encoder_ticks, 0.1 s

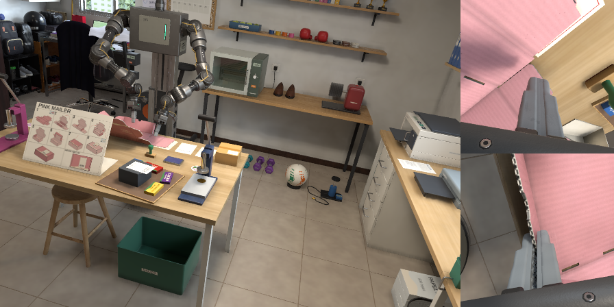R joints 60 4 -118 87 -40 -49 73, 438 4 57, 39 16 -91, 92 -8 38, 3. L joints 37 27 -54 71 -39 -40 27, 610 222 70, 44 -14 -89, 80 51 31, 0. Torso joints 908. Base. Camera 2468 926 914, -90 -12 -42, -19 97 13
2732,2096,709,3038,1597,1496,2878,3,2465,2355,1435,2850,1606,1597,2350,0,908,0,0,2048

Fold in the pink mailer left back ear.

2732,2095,711,3033,1588,1503,2879,0,2443,2344,1466,2712,1753,1830,2278,0,908,0,0,2048
